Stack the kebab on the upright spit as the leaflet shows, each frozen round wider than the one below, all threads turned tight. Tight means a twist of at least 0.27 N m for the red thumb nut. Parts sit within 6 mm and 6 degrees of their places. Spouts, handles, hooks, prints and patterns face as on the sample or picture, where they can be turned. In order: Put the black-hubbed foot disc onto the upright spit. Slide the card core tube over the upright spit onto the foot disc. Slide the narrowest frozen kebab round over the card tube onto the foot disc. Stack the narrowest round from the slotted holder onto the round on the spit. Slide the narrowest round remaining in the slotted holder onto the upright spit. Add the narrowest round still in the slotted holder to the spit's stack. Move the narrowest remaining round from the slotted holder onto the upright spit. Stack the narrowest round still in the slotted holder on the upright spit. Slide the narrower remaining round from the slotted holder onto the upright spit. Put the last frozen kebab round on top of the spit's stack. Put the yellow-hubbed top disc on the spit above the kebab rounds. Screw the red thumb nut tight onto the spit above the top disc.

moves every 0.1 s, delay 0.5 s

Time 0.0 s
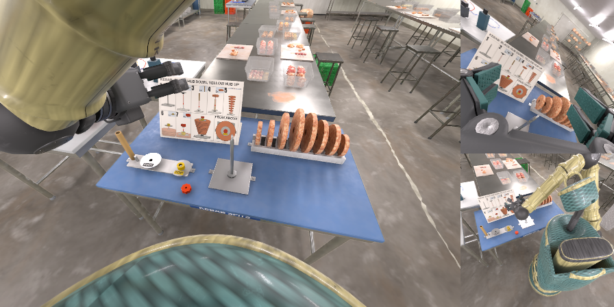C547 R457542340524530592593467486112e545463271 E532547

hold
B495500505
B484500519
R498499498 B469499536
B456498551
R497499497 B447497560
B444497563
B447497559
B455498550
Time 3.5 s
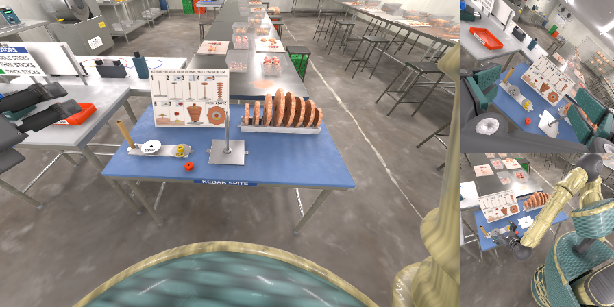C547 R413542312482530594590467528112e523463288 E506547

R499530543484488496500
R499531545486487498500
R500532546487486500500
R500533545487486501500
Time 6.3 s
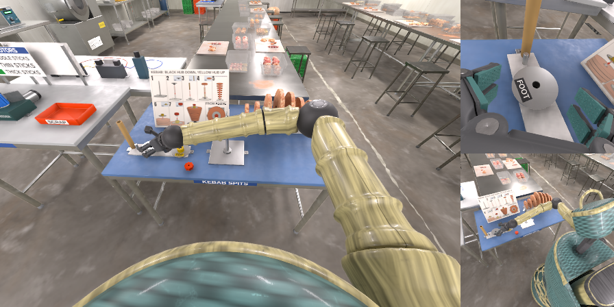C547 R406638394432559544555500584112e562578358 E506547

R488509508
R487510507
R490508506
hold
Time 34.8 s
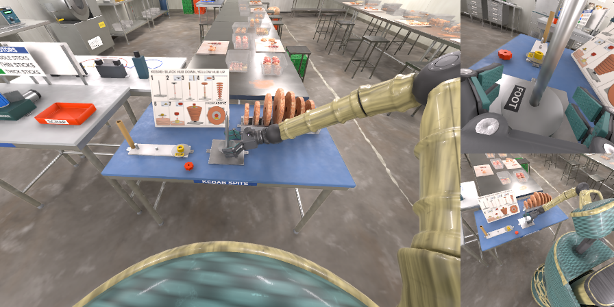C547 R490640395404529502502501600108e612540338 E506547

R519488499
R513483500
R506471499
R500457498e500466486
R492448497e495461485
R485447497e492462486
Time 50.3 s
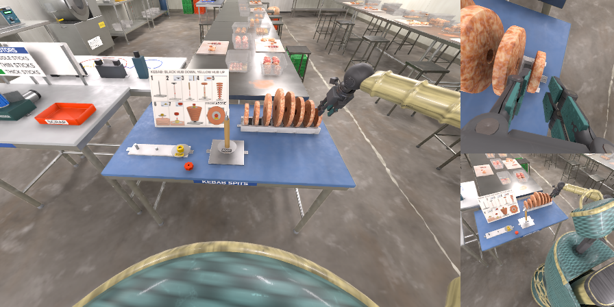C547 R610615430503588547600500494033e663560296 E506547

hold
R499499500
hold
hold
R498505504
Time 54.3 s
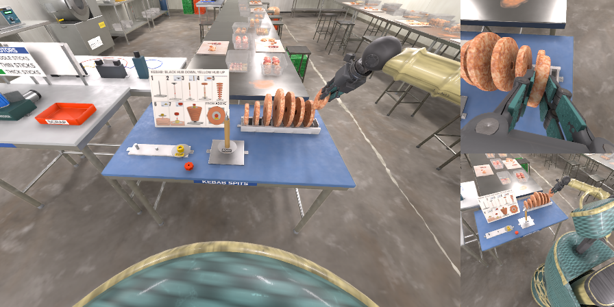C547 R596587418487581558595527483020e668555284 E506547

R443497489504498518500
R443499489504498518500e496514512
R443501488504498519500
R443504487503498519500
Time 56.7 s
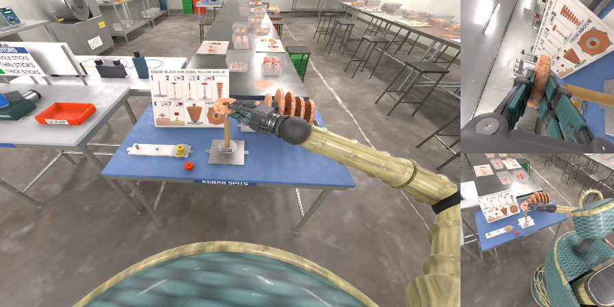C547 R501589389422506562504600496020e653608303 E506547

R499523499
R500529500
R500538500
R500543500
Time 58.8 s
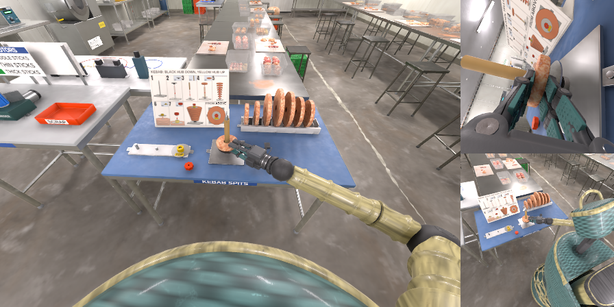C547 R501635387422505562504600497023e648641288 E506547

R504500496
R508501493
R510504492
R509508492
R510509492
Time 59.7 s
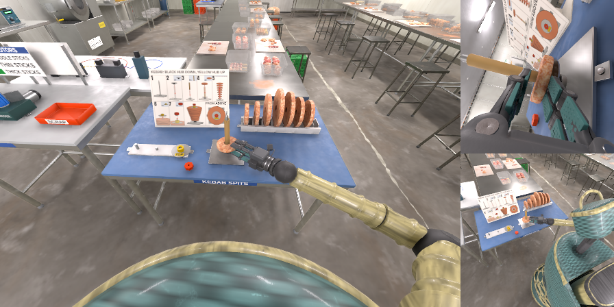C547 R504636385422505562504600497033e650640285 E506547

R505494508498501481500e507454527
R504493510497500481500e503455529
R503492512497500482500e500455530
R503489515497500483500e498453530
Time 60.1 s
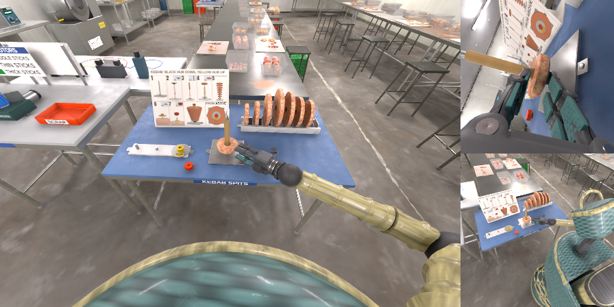C547 R508638382423512563512599496033e654637281 E506547

R504487517497500483500e494453530
R504485521497499482500e491454530
R505484525496499481500
R505482529496499480500
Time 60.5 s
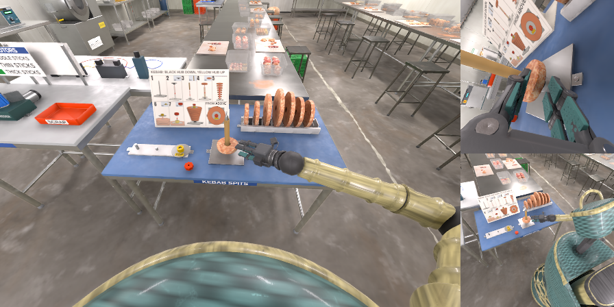C547 R510635386430533563538592493033e657618292 E506547

R505481531497498480500
R504479533497498480500
R505479536497498480500
R504479537496498480500
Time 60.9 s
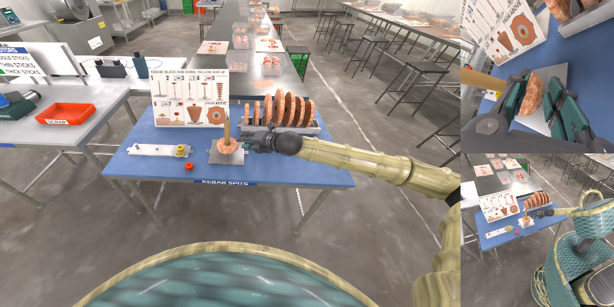C547 R512630394441552561560579490033e655599305 E506547

R503480537496497480500e468467528
R503481536497497481500
R503485534497498481500
R502487531497498481500
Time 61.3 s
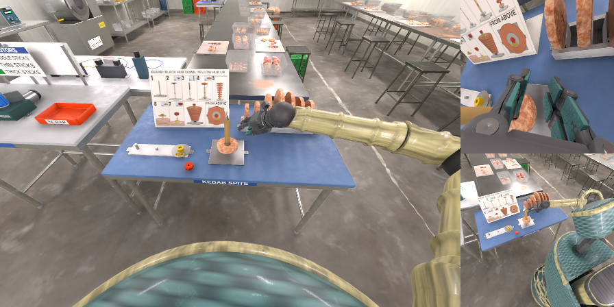C547 R514622408458570557581558489033e647579318 E506547

R500491527497497481500
R500495520498497482500
R501499512499498486500
R500500506499499491500
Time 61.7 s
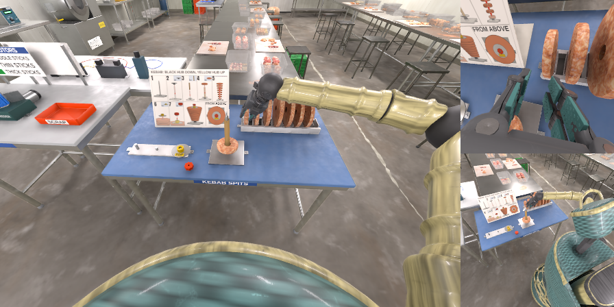C547 R516614424477582552594532491033e633564330 E506547

hold
R499500501
hold
hold
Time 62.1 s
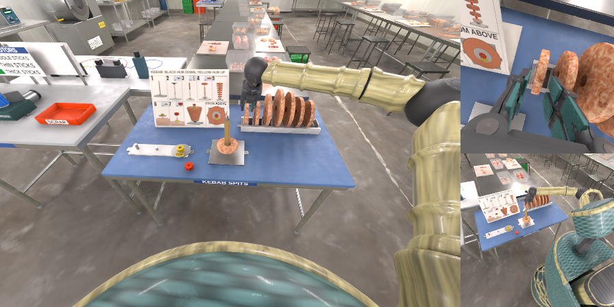C547 R517611434498588548600505494033e618553338 E506547

hold
hold
R501500500
hold
hold
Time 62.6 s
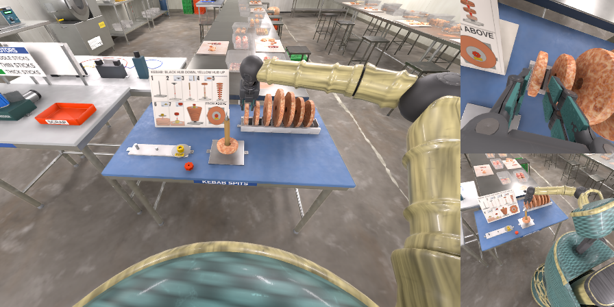C547 R517611436503588547600500495033e614551340 E506547

hold
R499507501
R499514504
R500518507
R500517509
R500516508
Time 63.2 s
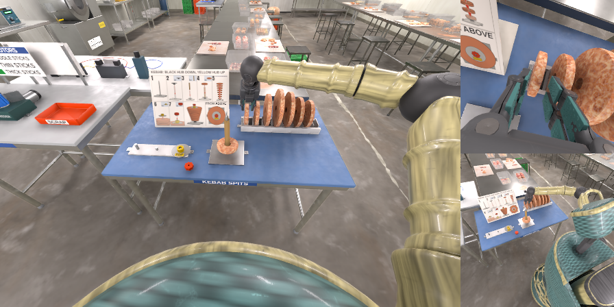C547 R517611436503588547600500495033e614551340 E506547

R500513506e497509503
R500507503e498506502
R500502501e499503501
Re500500500
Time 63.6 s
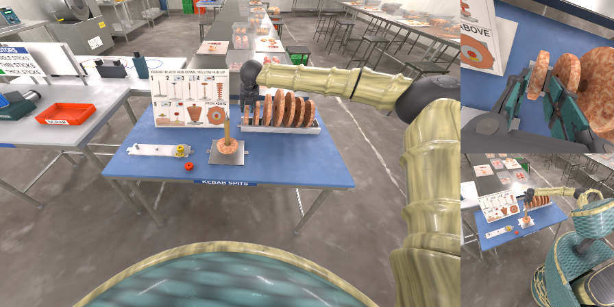C547 R517616437503588547600500495033e613554341 E506547

hold
R500500500501500500467
hold
hold
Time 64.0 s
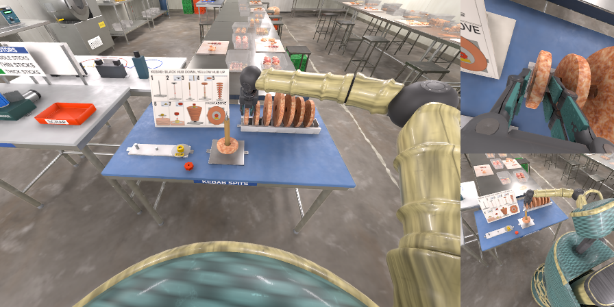C547 R517621440503588547600500494033e612557342 E506547

hold
hold
hold
hold
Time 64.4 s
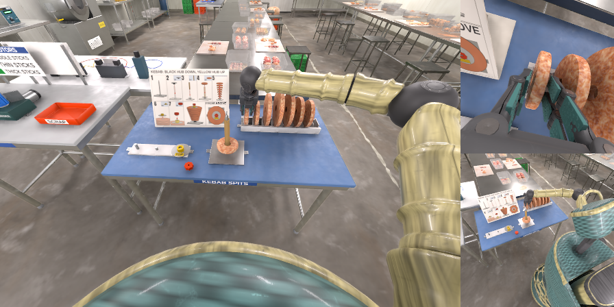C547 R517621440503588548600500495021e612557342 E506547

hold
R499498499
R499489499
R499480499500500502500
R500479497500498507500
R501483493500495514500
R502484489500494518500
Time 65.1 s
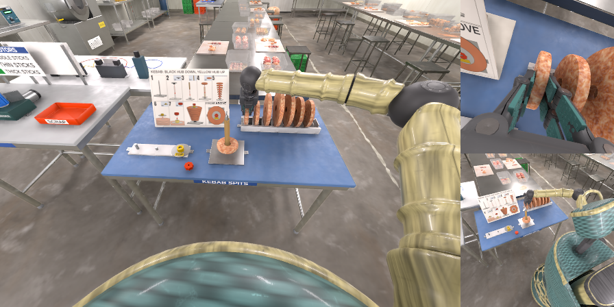C547 R517621440503588548600500494020e612557342 E506547

R502483485499494519500e536520480
R504483483499494518500e533519480
R505482482499494518500
R506479480499494518500
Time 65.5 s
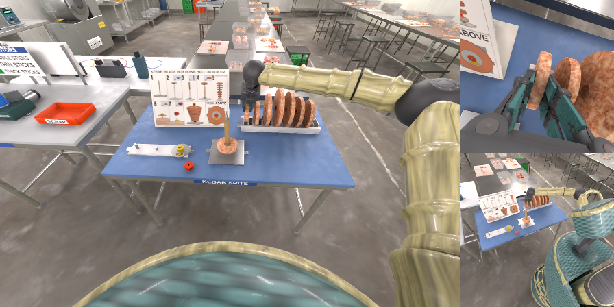C547 R518615439497588547600506496020e614555341 E506547

R506476479499494518500
R505476479498494518500
R504475479498495518500
R502474479497495518500
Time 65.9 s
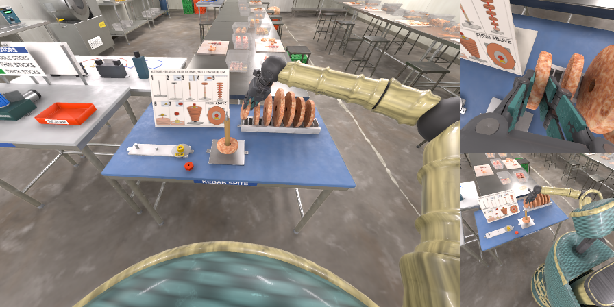C547 R518608433469584545594532505020e628561333 E506547

R501474479497494518500
R499476478497494518500
R497477479497495518500
R494480478496496518500e510525488
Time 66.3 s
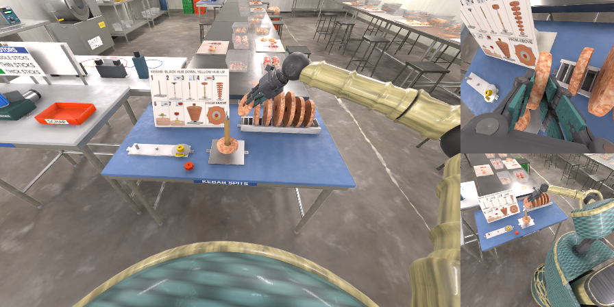C547 R521598424444573539582556511020e641568323 E506547

R491483478496496518500e507528490
R487488477496496518500
R484492477495497519500
R480501476495498519500
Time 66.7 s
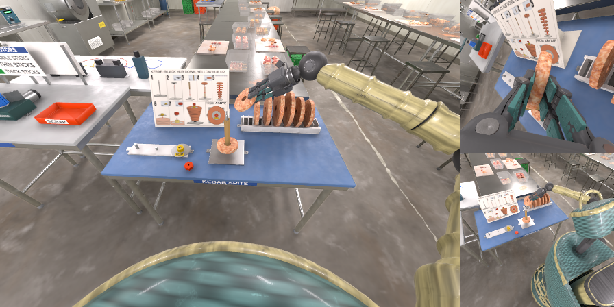C547 R521587415425558531564576514020e649575316 E506547

R479506476495498518500
R478512477494499517500
R478516479494501517500
R484515485495502513500
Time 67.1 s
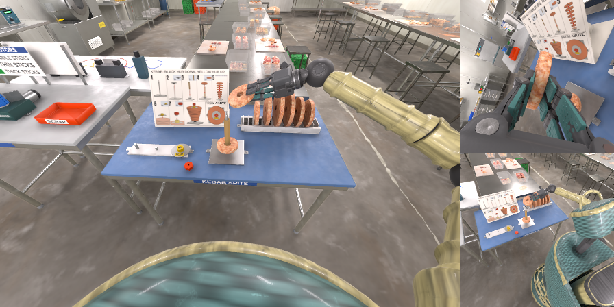C547 R517581405411538523542590512020e652585311 E506547

R492510492496502509500
R497505497498501505500
hold
hold
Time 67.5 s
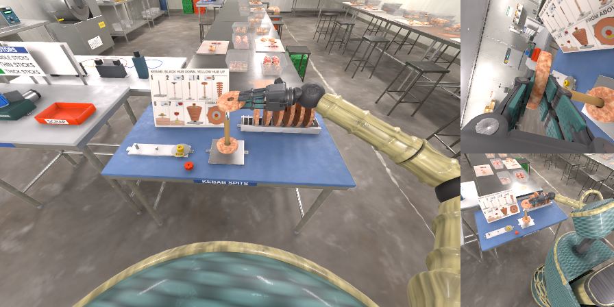C547 R508584395403516520517599504020e652599308 E506547

R499507500
R499516500
R499523500
R500524500
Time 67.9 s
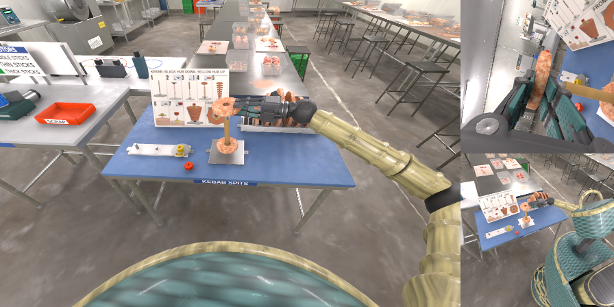C547 R505588392402505522505600499020e651610305 E506547

R500523500
R499521500
R499524500
R499529499
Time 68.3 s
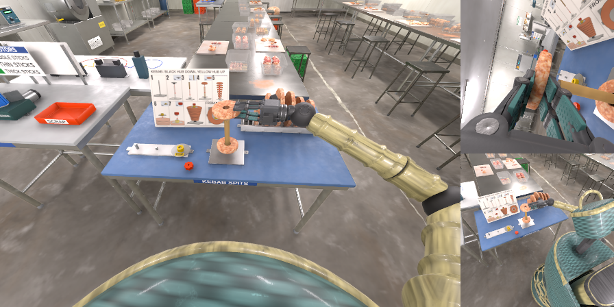C547 R505592392402505521505600499020e651612304 E506547

R500537499
R500541499
R500540500
R499536500
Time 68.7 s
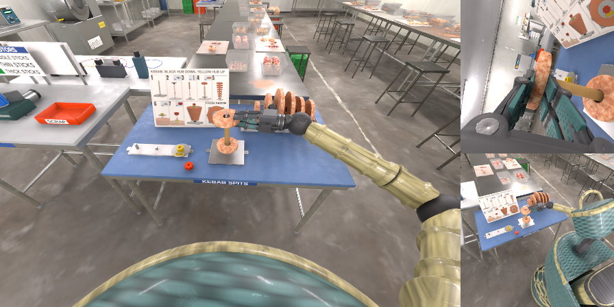C547 R504603392402505521505600499020e650619302 E506547

R499527500
R499517500
R500507500
hold
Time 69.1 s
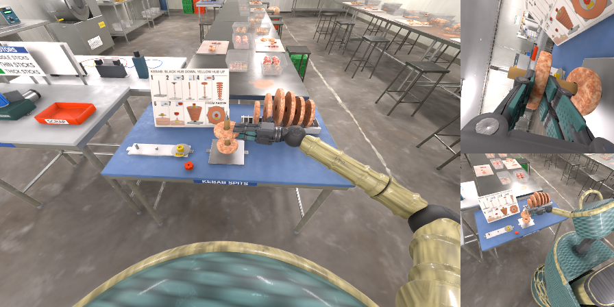C547 R505619392402505521505600499020e648628298 E506547

hold
hold
R499500499500500500513
hold
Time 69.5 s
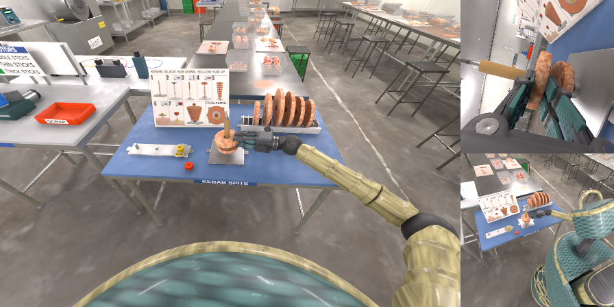C547 R504629392402505521505600499020e646636295 E506547

hold
hold
hold
hold
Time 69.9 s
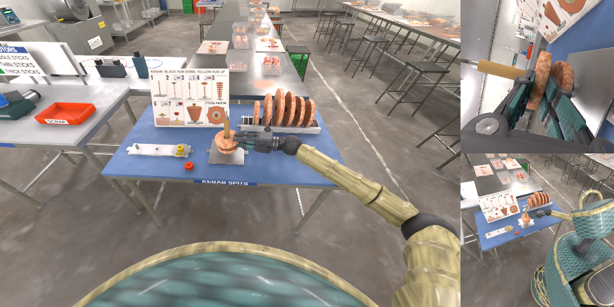C547 R505629392402506521505600499020e646636295 E506547

R501499500
R506499499
R511500498
R512503497
R511505497
R511507498
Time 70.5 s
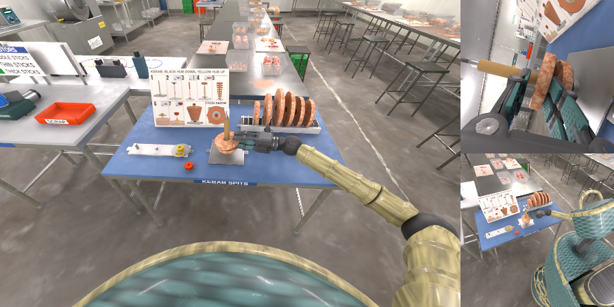C547 R504629392402506522505600499033e646636295 E506547

R511506498
R510502499500501496500
R509498502500503491500e513475502
R505494507501504486500e512467510
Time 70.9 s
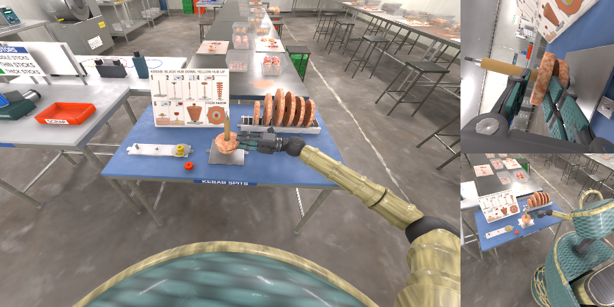C547 R509630391402505521505600499033e647636293 E506547

R502492512501505483500e509463516
R502490515500505483500e507457521
R503488517500505483500e505453523
R503486519500504483500e501452525
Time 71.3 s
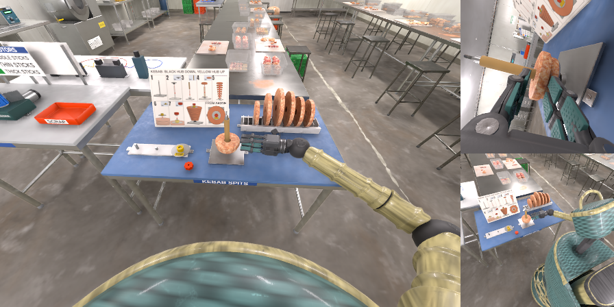C547 R513632391403509523509600499033e650635290 E506547

R504484521500503482500e497454526
R505483523501503481500
R507483524501503480500
R508482524501503480500
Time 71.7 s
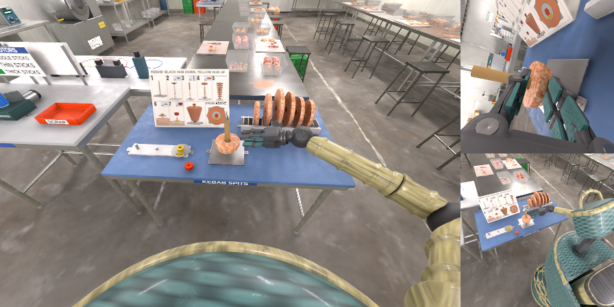C547 R515629396410531530532595498033e654620296 E506547

R509483524501502481500
R510483523501502481500
R511484523501502481500e484470521
R510485522502501481500e482472520
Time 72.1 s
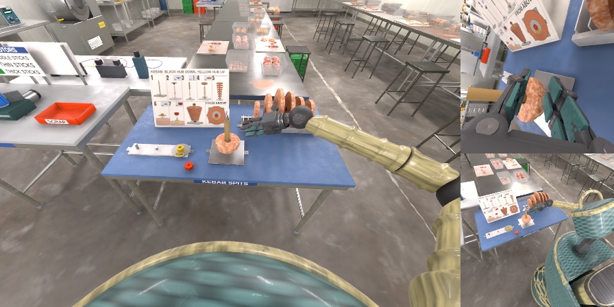C547 R517622406422553535555583497033e653601306 E506547

R510487521502501481500e482473519
R510487520502501480500e482472518
R510491518502501480500e481475517
R509490517503501481500
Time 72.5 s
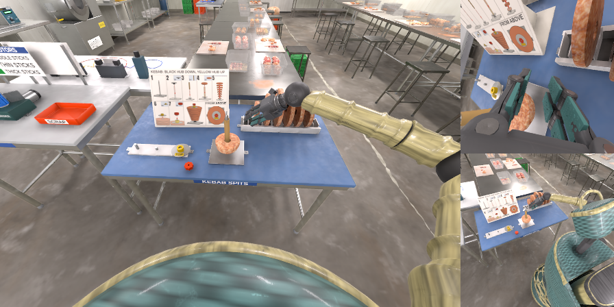C547 R521615416441572538576565496033e647585316 E506547

R508495514502502481500
R506495513502502481500
R504498511502501481500
R502501508502501484500
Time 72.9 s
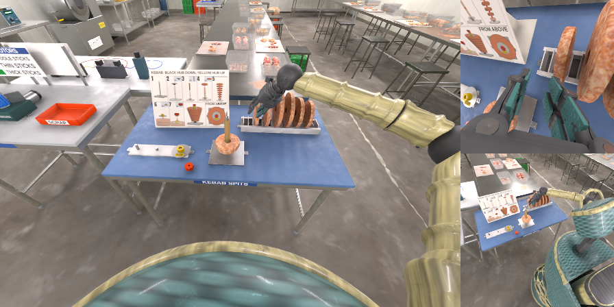C547 R526611425464584541591541497033e640575324 E506547

R502502505502501488500
R501502502501501493500
hold
hold
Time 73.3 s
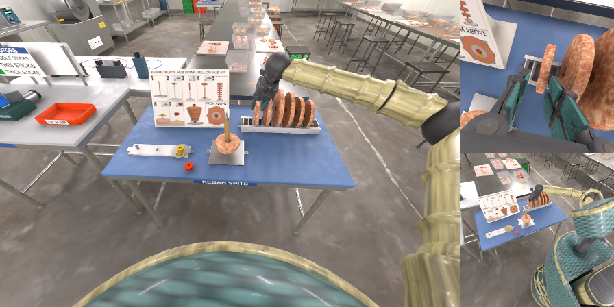C547 R529607432489589545599514495033e631563331 E506547

hold
R499508503500499500500
R499515506
R500519509
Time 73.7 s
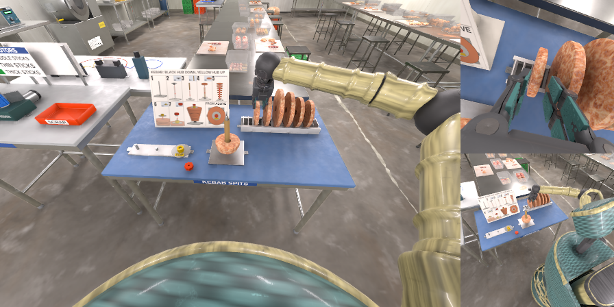C547 R530608434503588547600500494033e625558335 E506547

R500519510
R500516508e497511503
R500512506e498509502
R500506503e499505501
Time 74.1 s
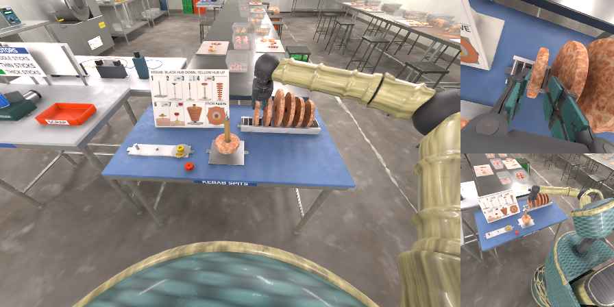C547 R530610435503588547600500495033e624558335 E506547

hold
hold
hold
R500499500501500500467
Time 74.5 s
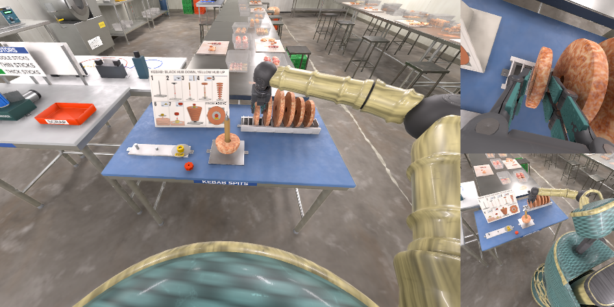C547 R530617438503589546600500495033e623562337 E506547

hold
hold
hold
hold
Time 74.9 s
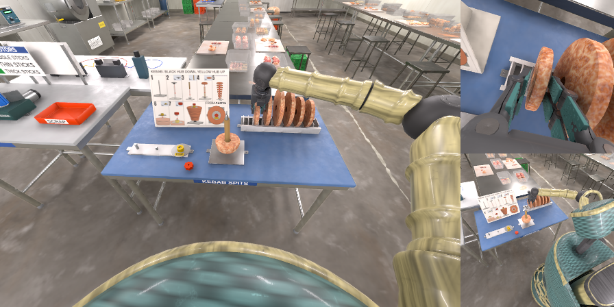C547 R530618439503588547600500495033e622563337 E506547

hold
hold
hold
R500498500
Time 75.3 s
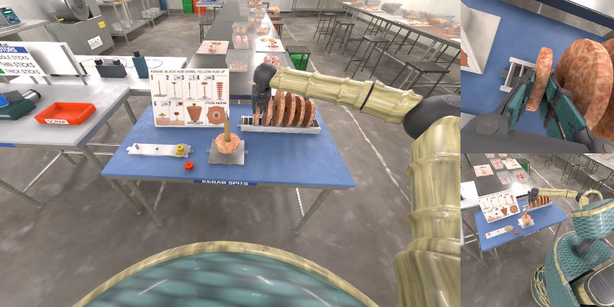C547 R530618439503588547600500495020e623563337 E506547

R499490500500500501500
R499481499500499502500
R499480497500497507500
R499485494499496514500
R498488492499494518500
R496486489499493520500
R500486487499495518500
R500485486499495518500
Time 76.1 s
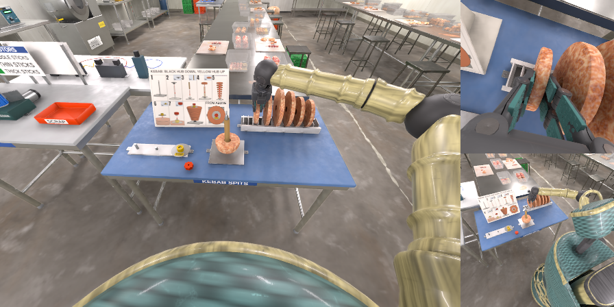C547 R530614439501588547600501495020e623561336 E506547

R499484485499495518500e522520482
R499482484498495518500
R498479484498495518500
R498477483498495518500
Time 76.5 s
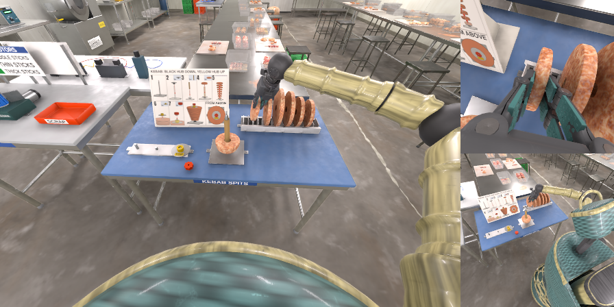C547 R530608436478587544597523503020e632565331 E506547

R496477482498495518500
R494477482497496518500
R493476481497496518500
R491477480497496518500
